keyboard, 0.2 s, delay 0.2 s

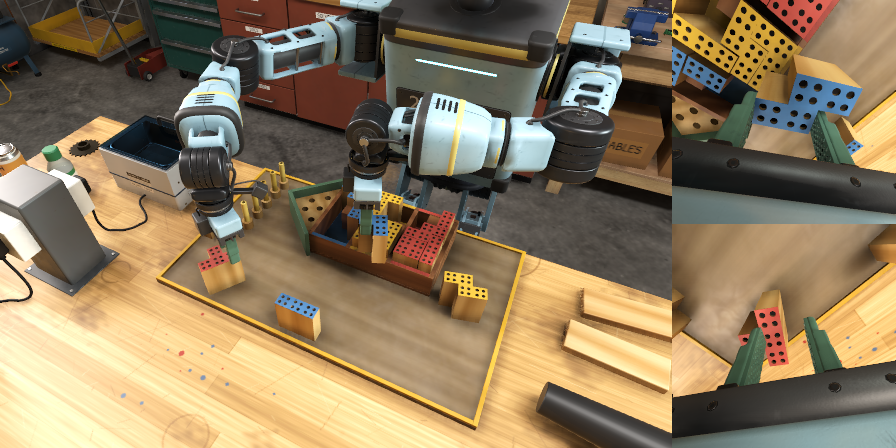R -226 672 602, 1 100 0, 54 0 -84, 41. L 49 613 631, 0 100 1, -6 1 -100, 54. Base. Camera 800, -1 71 71, 100 2 0

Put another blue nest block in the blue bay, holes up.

R> a10 f1 s1 e1 L> a18 w34 e8 x11
